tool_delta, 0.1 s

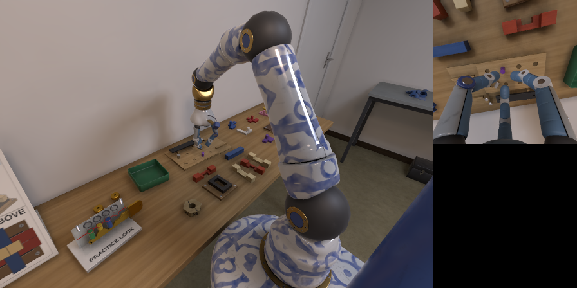R -31 452 713, 1 100 -2, -100 1 -6, 24, tips 0 -19 147, 17 10 147, -17 10 147. Base. Camera 529, 3 54 84, 100 -5 0

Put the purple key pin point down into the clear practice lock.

R493497514500499500501i500500500m500500500 B500500500
